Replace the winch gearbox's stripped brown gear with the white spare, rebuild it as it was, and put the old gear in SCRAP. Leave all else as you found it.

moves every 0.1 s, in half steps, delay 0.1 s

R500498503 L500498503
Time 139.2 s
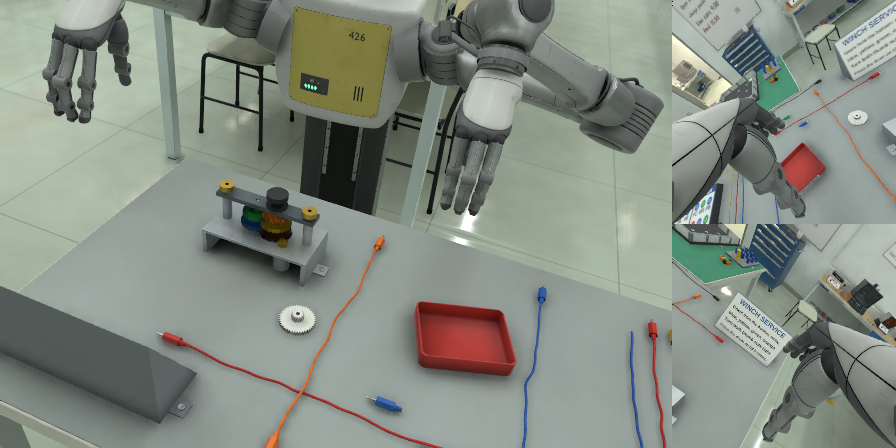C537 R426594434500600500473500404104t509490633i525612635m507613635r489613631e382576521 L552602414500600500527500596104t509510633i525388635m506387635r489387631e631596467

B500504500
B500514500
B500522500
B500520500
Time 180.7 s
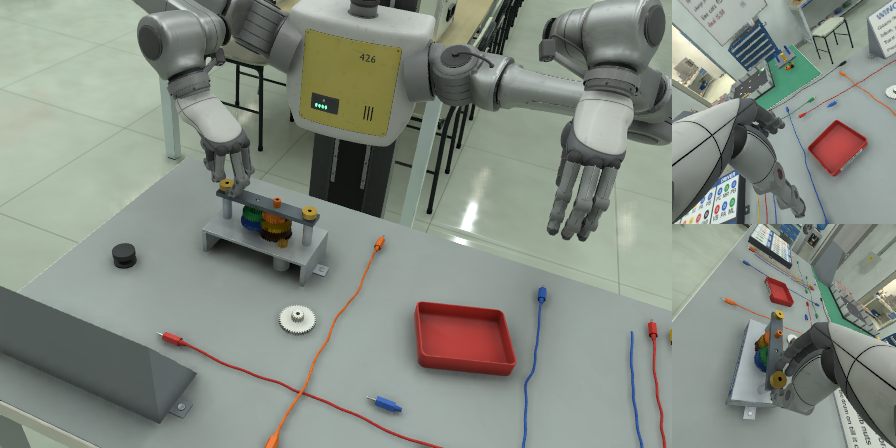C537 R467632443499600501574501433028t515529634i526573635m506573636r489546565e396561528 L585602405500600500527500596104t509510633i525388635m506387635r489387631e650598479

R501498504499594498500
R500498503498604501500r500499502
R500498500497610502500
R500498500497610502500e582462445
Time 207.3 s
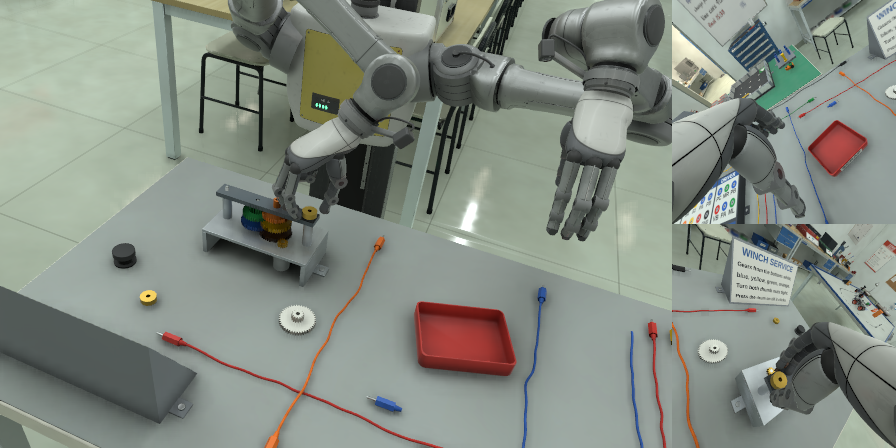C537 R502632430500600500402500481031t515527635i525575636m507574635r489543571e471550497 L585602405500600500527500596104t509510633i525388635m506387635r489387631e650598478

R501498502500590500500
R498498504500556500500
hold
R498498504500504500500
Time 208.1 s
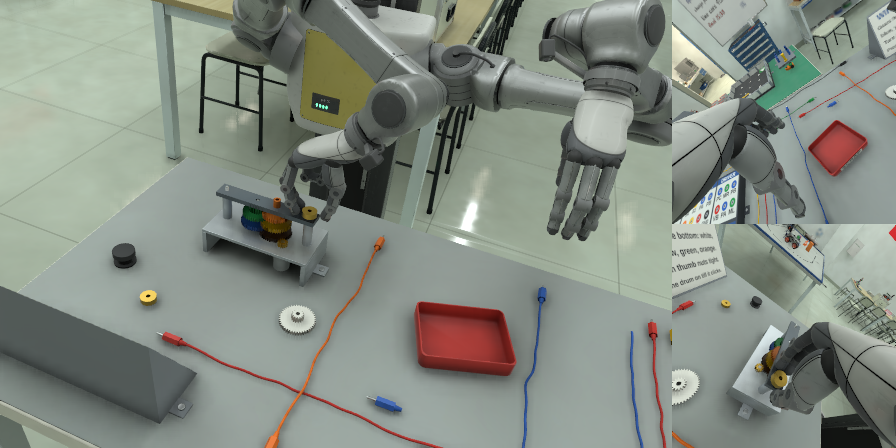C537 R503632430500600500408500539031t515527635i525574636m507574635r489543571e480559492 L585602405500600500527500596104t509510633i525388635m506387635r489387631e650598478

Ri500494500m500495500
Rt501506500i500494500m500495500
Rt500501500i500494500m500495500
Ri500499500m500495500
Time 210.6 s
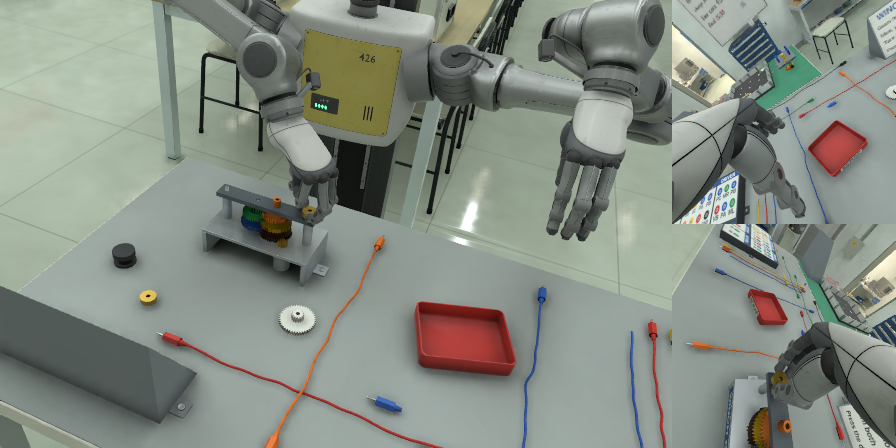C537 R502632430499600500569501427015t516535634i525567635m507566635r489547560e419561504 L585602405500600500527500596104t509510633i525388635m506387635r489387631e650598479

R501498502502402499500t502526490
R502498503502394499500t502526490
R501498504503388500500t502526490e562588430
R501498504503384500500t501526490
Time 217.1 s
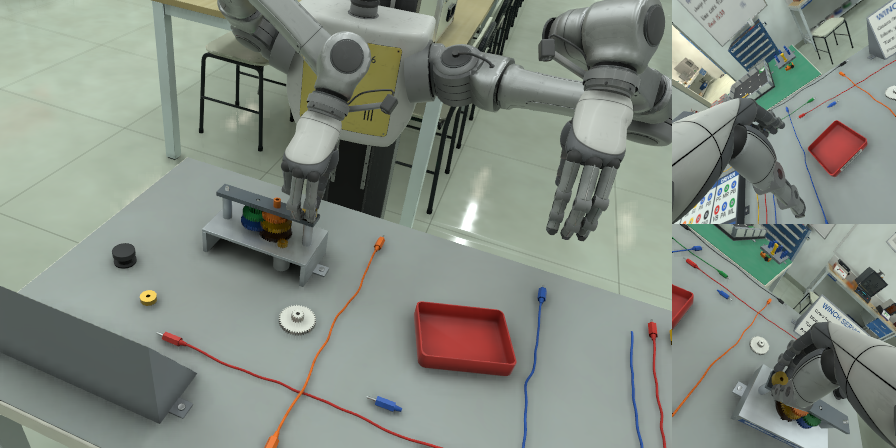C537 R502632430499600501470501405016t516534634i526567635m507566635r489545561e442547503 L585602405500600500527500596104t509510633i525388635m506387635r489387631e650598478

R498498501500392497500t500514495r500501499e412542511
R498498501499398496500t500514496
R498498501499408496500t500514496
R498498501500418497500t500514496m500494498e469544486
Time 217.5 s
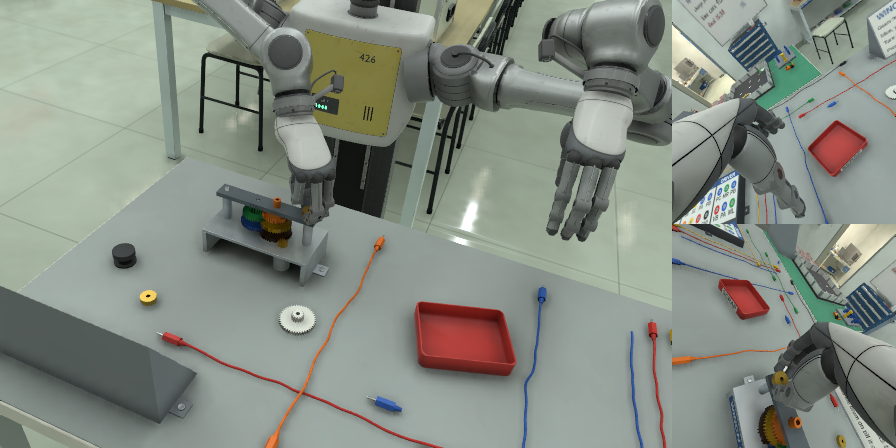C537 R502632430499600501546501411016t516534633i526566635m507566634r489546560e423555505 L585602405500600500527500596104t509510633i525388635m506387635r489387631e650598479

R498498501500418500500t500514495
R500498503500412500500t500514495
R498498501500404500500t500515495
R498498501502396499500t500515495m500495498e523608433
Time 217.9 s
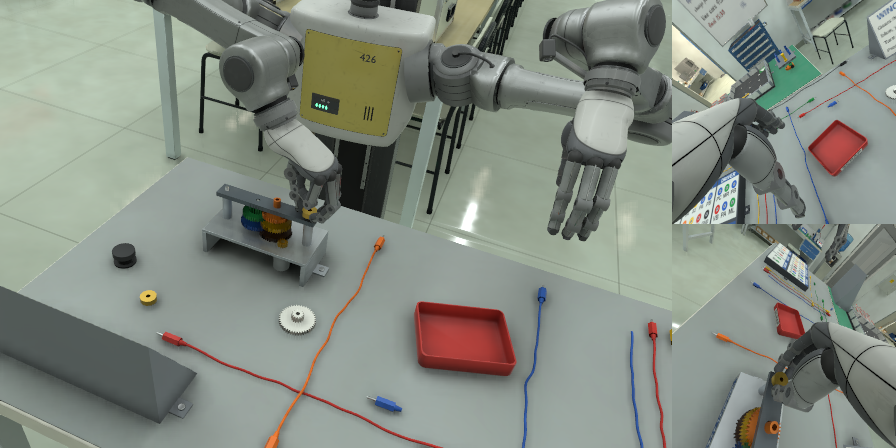C537 R502632430499600500588501453016t516534633i526566635m507565634r489546560e417568500 L585602405500600500527500596104t509510633i525388635m506387635r489387631e650598479

R500498503502388499500t500515496
R500498503501384502500t500514496e589568429
R500498503501382502500t500515496
R501498502501382502500t500514496i498492497e638528442
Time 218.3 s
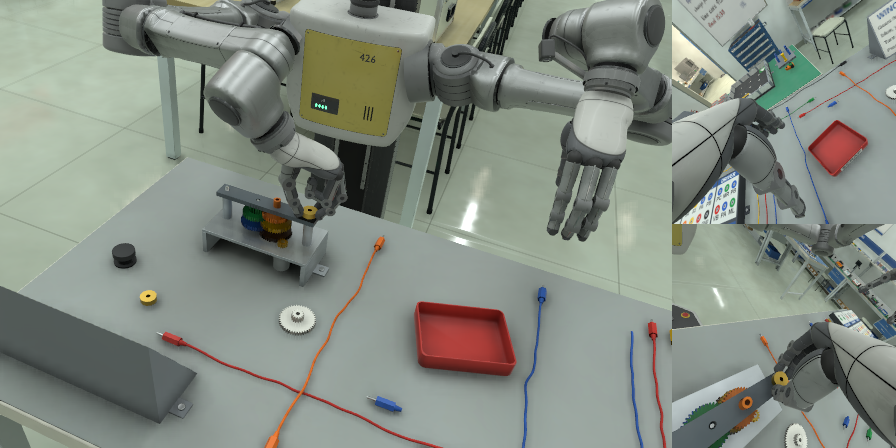C537 R502632430501600499596500529016t516534633i526566635m507566635r489546560e425587487 L585602405500600500527500596104t509510633i525388635m506387635r489387631e650598479

R500498503501392502500t500514496
R501498504501430504500t500514496
Rt500514496
R498498504501494504500t500514495
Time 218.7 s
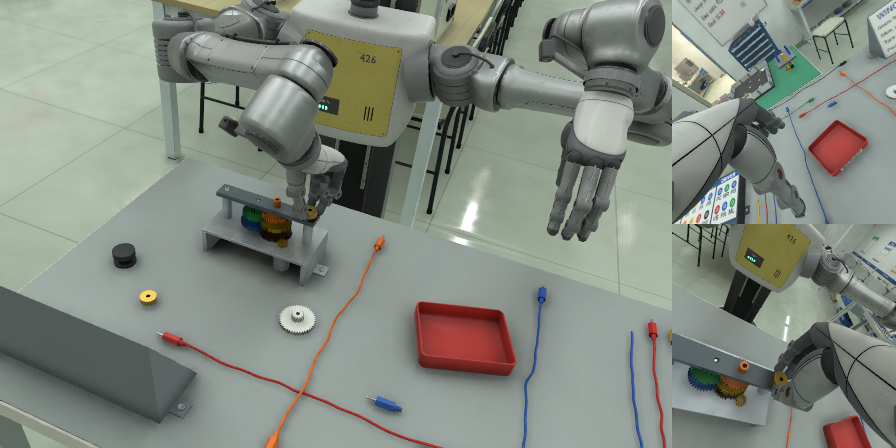C537 R502632430502600500554499584016t516534634i525567635m507566635r489546560e447591479 L585602405500600500527500596104t509510633i525388635m506387635r489387631e650598478

Rt500514495
Rt500514495
Rt500511497i499494498m500496499
R501496504498502501500t500504499i500498499m500499499
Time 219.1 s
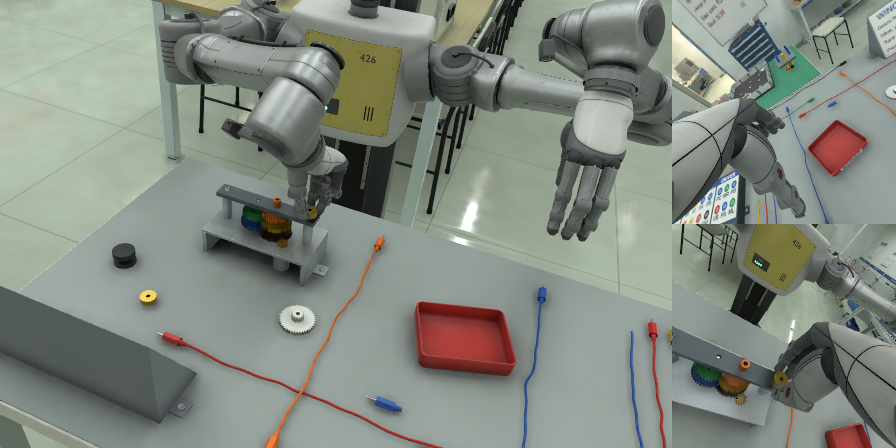C537 R502632430501600501552499585016t516534633i525567635m507566635r489546560e448591479 L585602405500600500527500596104t509510633i525388635m506387635r489387631e650598479

R501496504498508501500t500499500i500501500m500501500
R500496503500526503500
R498496504500548503500i499501500m500501500e455496510
R495496504500576500500t500500499i500501500m500502500e419490523
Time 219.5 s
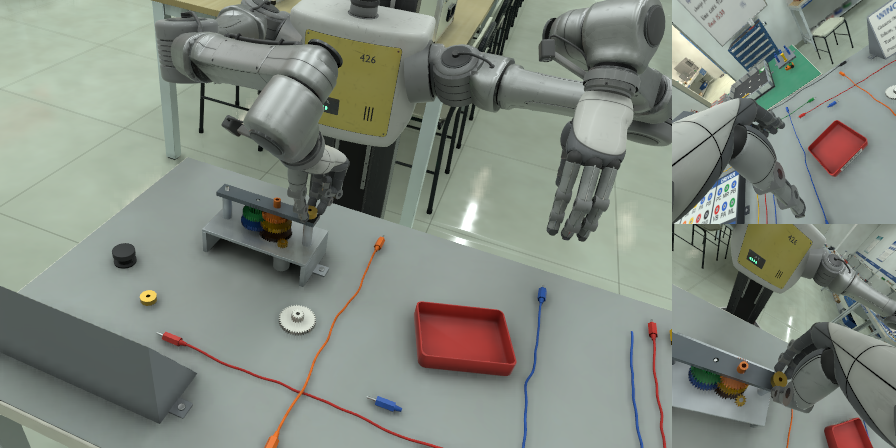C537 R502632430500600500559500581019t516532634i526568635m507567635r489546560e446591479 L585602405500600500527500596104t509510633i525388635m506387635r489387631e650598479

R495496504499596498500t500498500i500503500m500503500
R495498504499608498500m500503500e395470550
R497498505499610498500
R498498504499612498500i500501500m500502500r500499503e429430564
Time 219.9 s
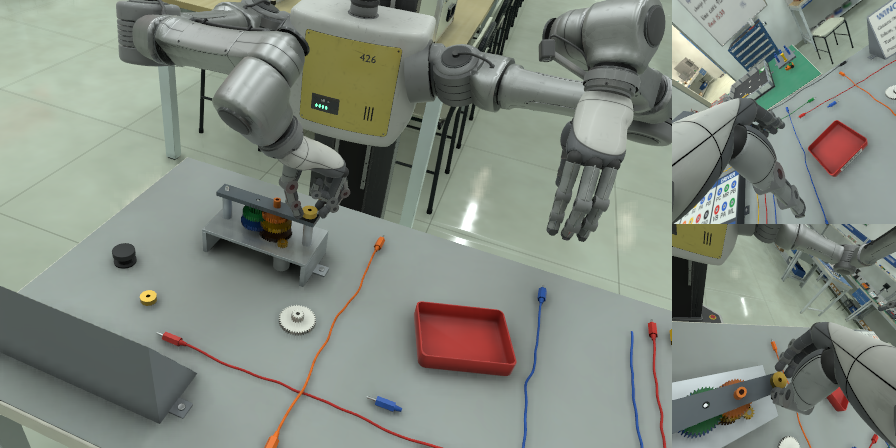C537 R502632429499600500595501531024t515530633i525571635m507569635r489546560e427587487 L585602405500600500527500596104t509510633i525388635m506387635r489387631e650598479

R498498504499610498500i500501500m500502500r500499506
R498496504499600498500t500499500i500501500r500499506e489396560
R499496506497592500500r500499506
R499498506497588500500r500499505e555376551
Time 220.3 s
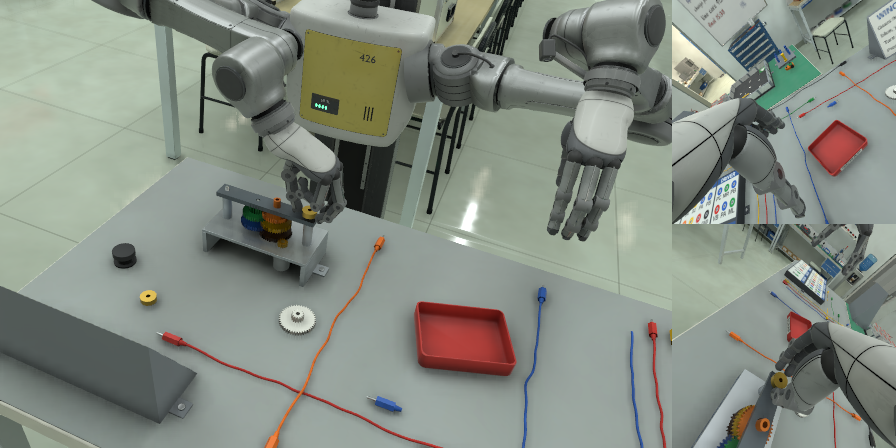C537 R502632430499600501590501456026t515530634i525572635m507572635r489545565e417569500 L585602405500600500527500596104t509510633i525388635m506387635r489387631e650598479

R498498504497584500500t500500501m500501501r500499504
R498498504497584500500
R497500502498592501500
R497498502498602501500
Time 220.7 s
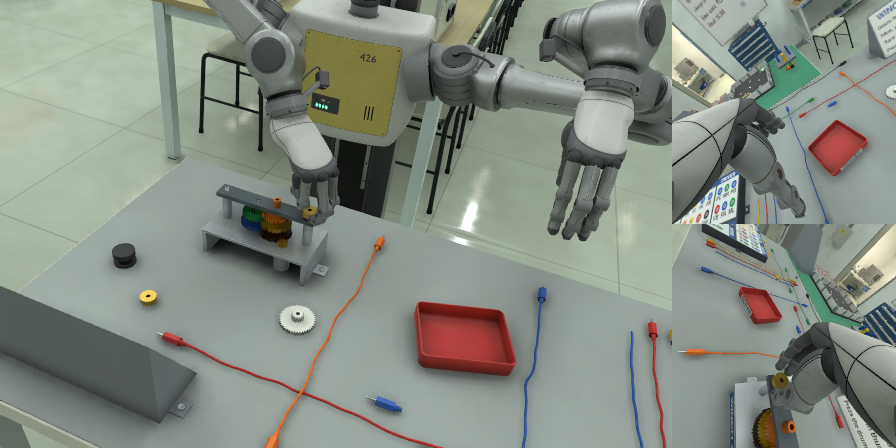C537 R502632430500600501555501416027t515529634i525572635m507573635r489544570e429547508 L585602405500600500527500596104t509510633i525388635m506387635r489387631e650598478

R498498501498608501500
R500496500497610502500e614474486
R500496500498610504500
R500496503498610504500e630494481
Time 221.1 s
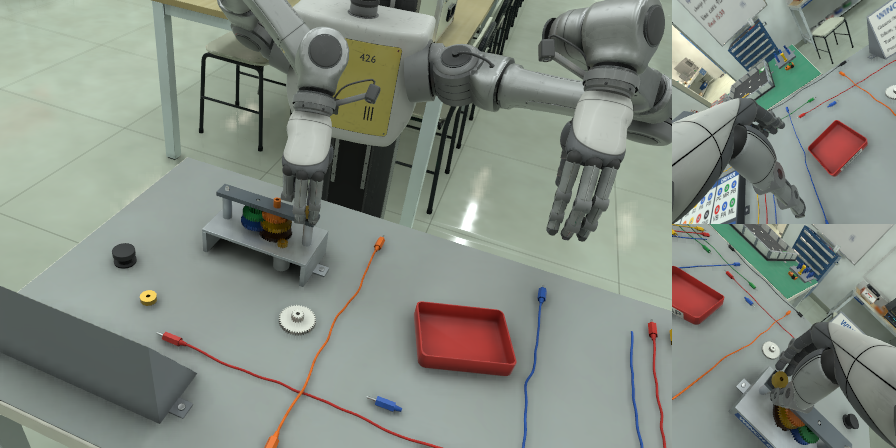C537 R502632430501600501475501403027t515529635i525572635m507573636r489544571e446541507 L585602405500600500527500596104t509510633i525388635m506387635r489387631e650598478

R498498504500610503500
R498498501500612503500
R500498503501610504500e608544465
R501500504502610503500e580564452
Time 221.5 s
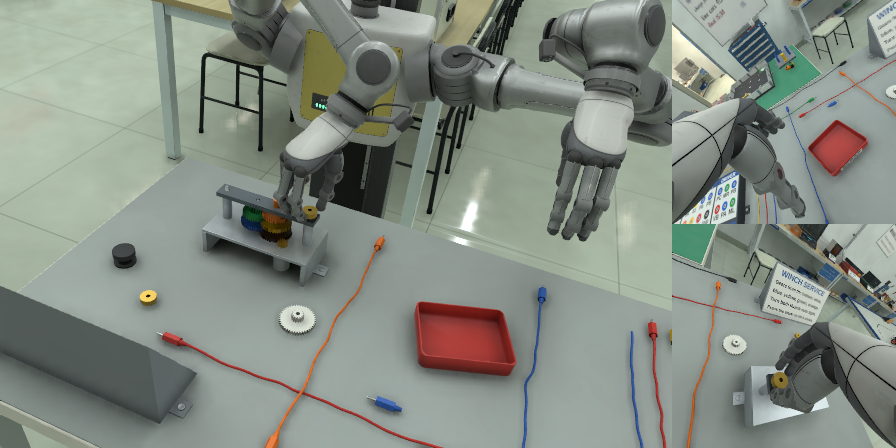C537 R502632430502600500414501449027t515529635i525572635m507573636r489544571e469542504 L585602405500600500527500596104t509510633i525388635m506387635r489387631e649598478

R501500504501610502500e541584436
R497500502501608502500e522592434
R497500502502574503500
R498500504502532503500
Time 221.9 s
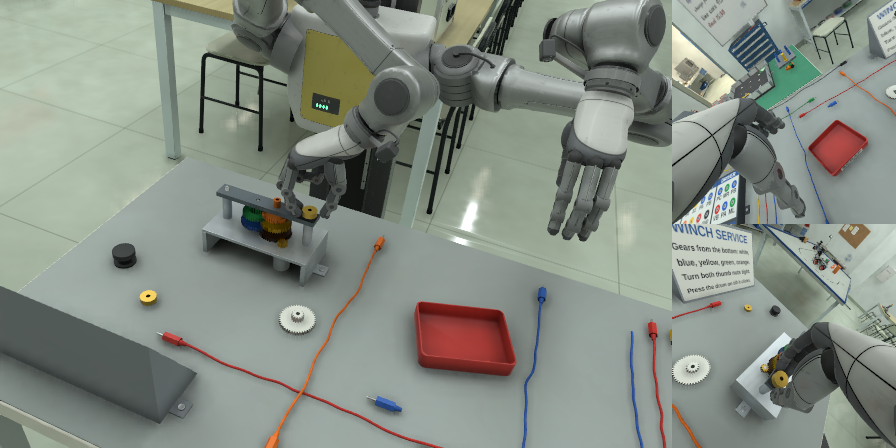C537 R502632429501600499403501525027t515529635i525572635m507573636r489544571e479555494 L585602405500600500527500596104t509510633i525388635m506387635r489387631e649598478

hold
hold
R498498504500500500500
hold
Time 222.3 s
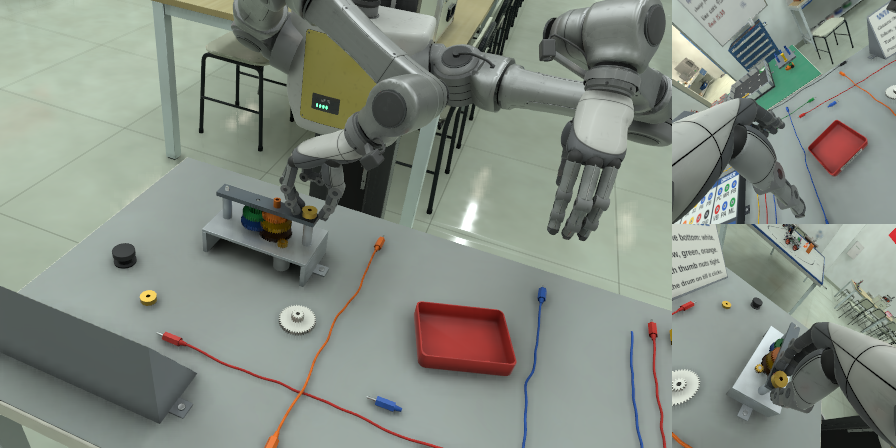C537 R502632430500600500408500539027t515529635i525572635m507573636r489544571e481559492 L585602405500600500527500596104t509510633i525388635m506387635r489387631e650598478

Rt501504500i500498500m500496500
Rt501506500i500495500m500494500
Rt501506500m500494500
Rt500503500i500495500m500494500
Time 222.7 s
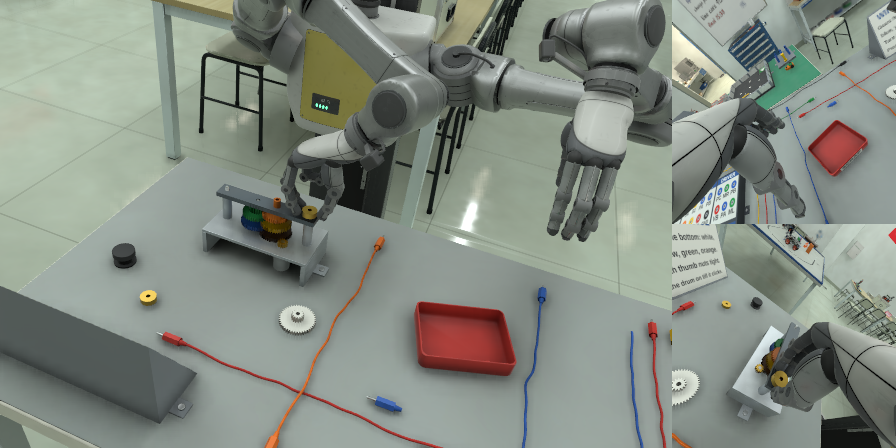C537 R502632430500600500408500539022t515532635i525570635m507570636r489544571e481559492 L585602405500600500527500596104t509510633i525388635m506387635r489387631e650598478

Rt500503499i500499500m500498499
Rt501510497i499496499m500496498r500500499
Rt502517495i499494498m500493497r500500497
R498498501t501514496i499495498m500494497
R497498502500484500500t501514496i499494498m500493497r500500497
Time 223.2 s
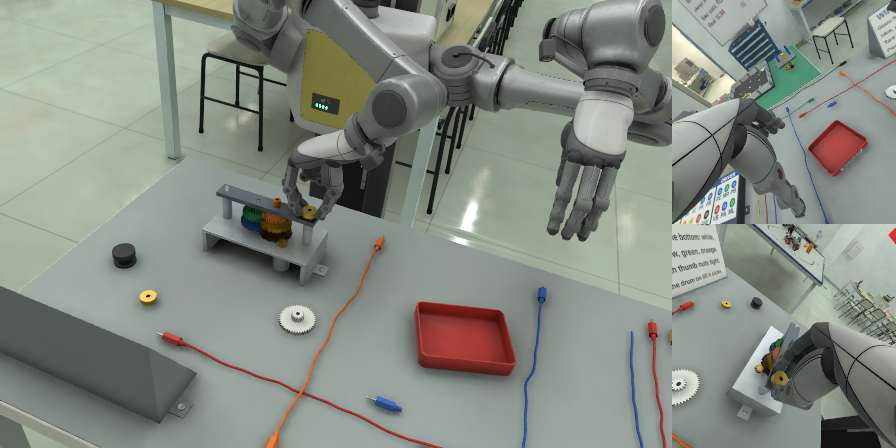C537 R502632430500600500408500539017t516534634i525568636m507567636r489544570e481559492 L585602405500600500527500596104t509510633i525388635m506387635r489387631e650598478

R497498502499440498500t501513496r500500497
R497498502499404498500t501514496i499494498r500500497
R497496502500386500500t501516495i499493498m499492497r500500497
R498498501500384500500t502518495m499491497r500501497
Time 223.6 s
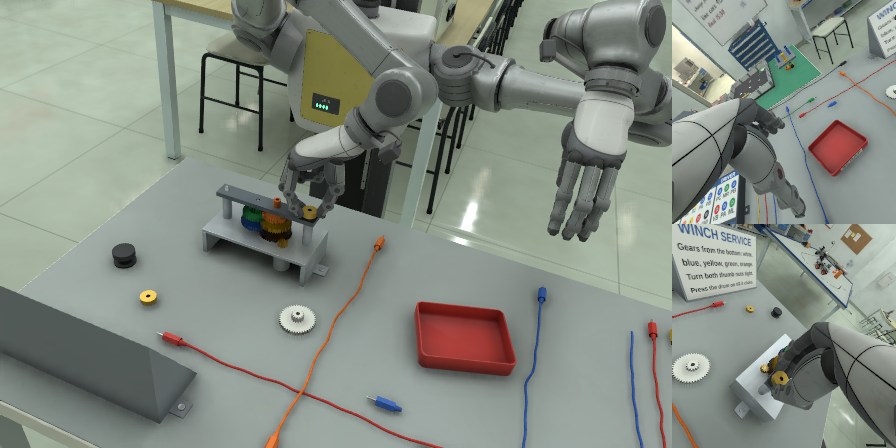C537 R502632430500600500400500503017t516534634i525567635m507567635r489544566e474553495 L585602405500600500527500596104t509510633i525388635m506387635r489387631e650598478

R498498501499384498500t502519494i499493498r500501497e400472526
R498498501500384497500t502519494r500501497
R498498501500384497500t501518494r500501498
R498498501500384497500t501518494e375518520
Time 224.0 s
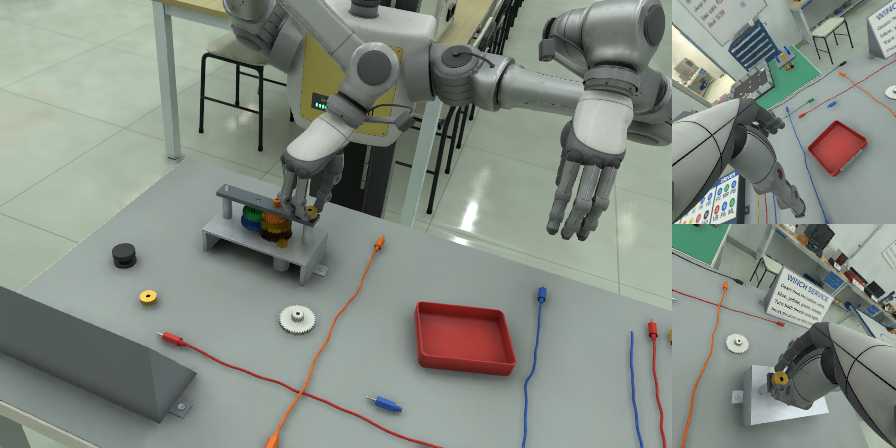C537 R502632430499600501430500428016t516534634i525567635m506566636r489545562e454547500 L585602405500600500527500596104t509510633i525388635m506387635r489387631e649598478

R500498503499384498500t501518494r500501499
R500498503499384498500t501518494e390540519
R498498501500386497500t501518494
R498498501502392496500t501518494
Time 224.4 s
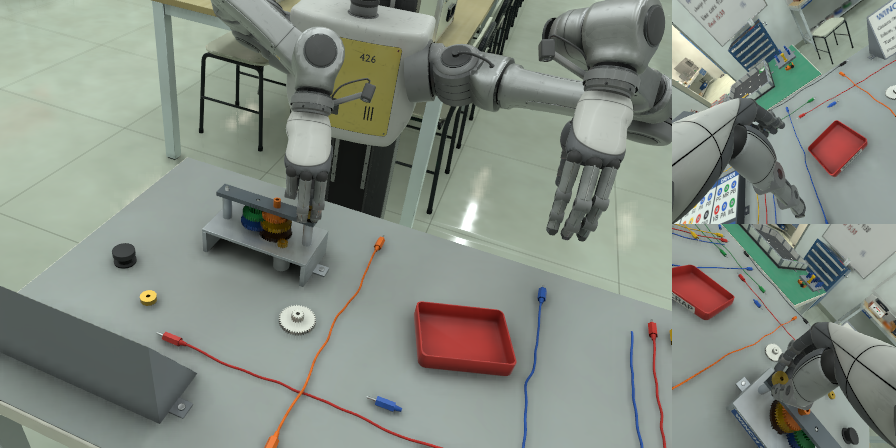C537 R502632430498600501506501400016t516535634i525567635m506566636r489546560e430552504 L585602405500600500527500596104t509510633i525388635m506387635r489387631e650598478

R498498501500402497500t501518494
R501498502499408498500t501518495
R501498502499408498500t501518495
R500498503502406499500t501518494
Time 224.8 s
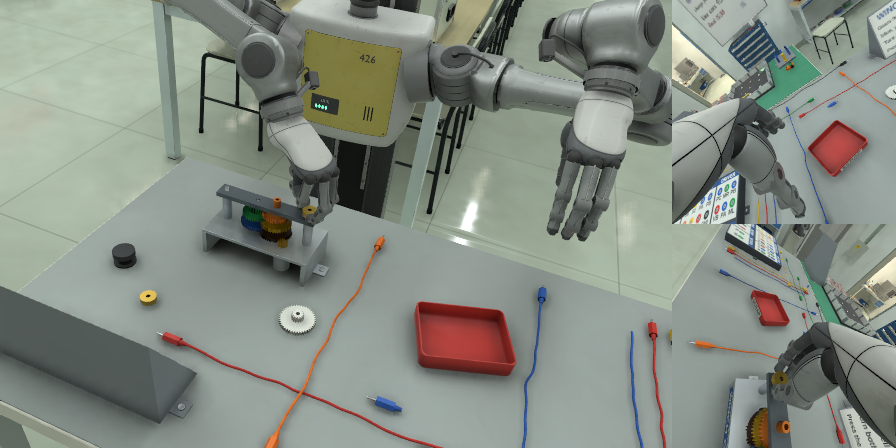C537 R502632430499600500565501424016t516534634i525567635m506566636r489546560e418562504 L585602405500600500527500596104t509510633i525388635m506387635r489387631e650598478

R500498503502402499500t501519494m501493497
R500498503502394499500t501519494
R500498503503386500500t500518494e569582430
R501498504503384500500t500518494
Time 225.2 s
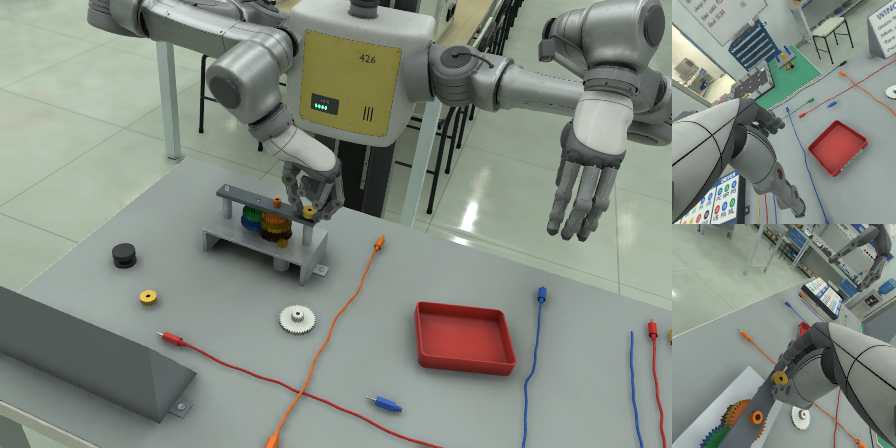C537 R502632430500600499600500492016t516534635i525567635m507566636r489546560e418582493 L585602405500600500527500596104t509510633i525388635m506387635r489387631e650598479

R502498503501384502500t500518494e621538437
R501498504501382502500t500518494
R501498504502396503500t500518494
R499498506502438503500t500518494
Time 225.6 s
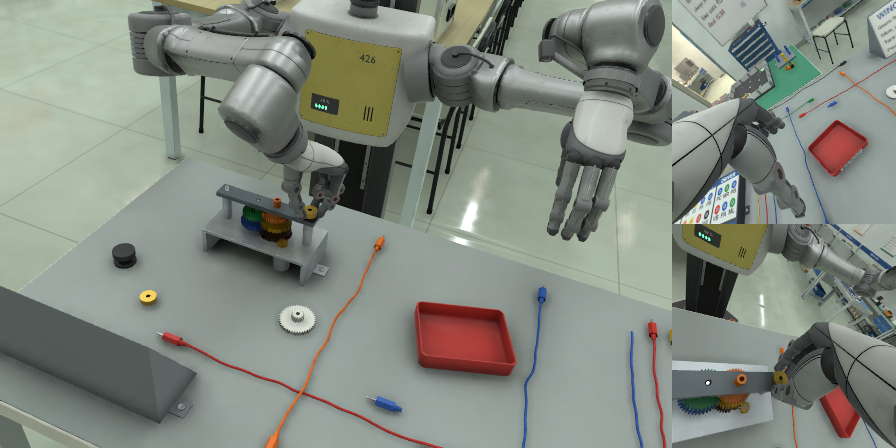C537 R502632429501600499573499568016t516535634i526567635m507566636r489546560e439591481 L585602405500600500527500596104t509510633i525388635m506387635r489387631e650598479

Rt500518494i499492497
Rt500518494
Rt500518494
R499496506t500512497i499495499m500495498
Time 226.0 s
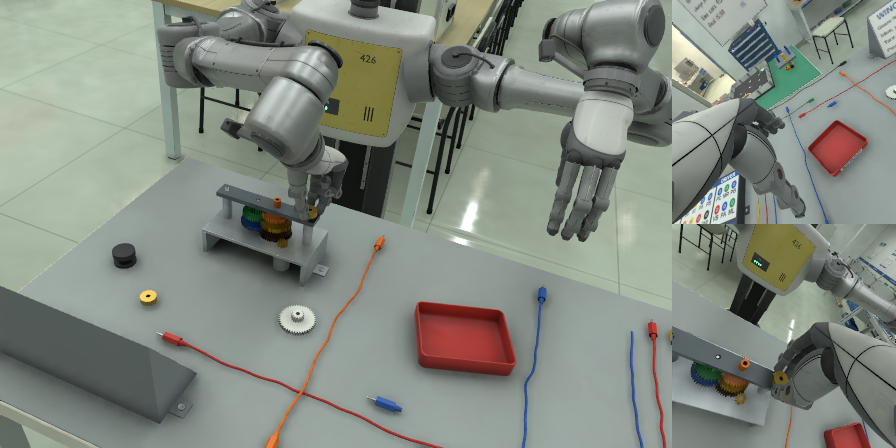C537 R502632429501600500552499585016t516535634i526567635m507566636r489546560e448593479 L585602405500600500527500596104t509510633i525388635m506387635r489387631e650598478

R499496506500502503500t500503500i499499500m500499500
R499496506500510503500t500499500i500501500m500501500e500494500
R498496504498528501500
R498496504500552500500t500500499i500501500m500501500
